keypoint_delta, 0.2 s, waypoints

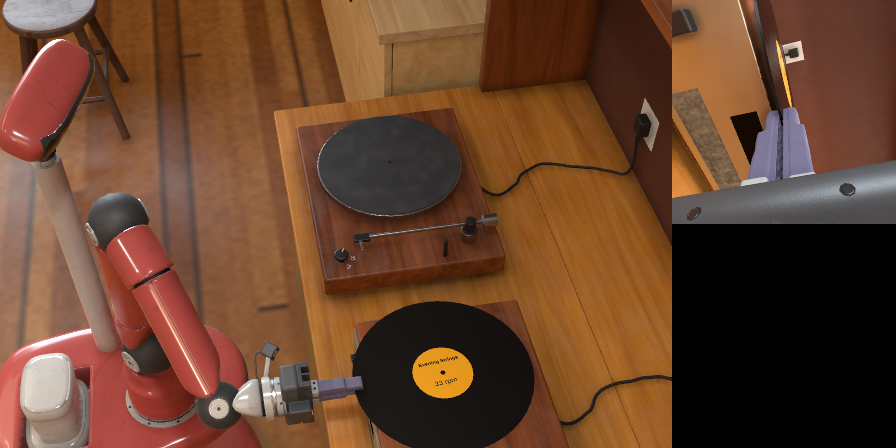R -11 1370 899, 99 0 15, 0 -100 0, 2. Camera 1481, -2 74 68, 100 3 0

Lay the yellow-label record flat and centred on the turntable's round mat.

R501490500499497500499506500
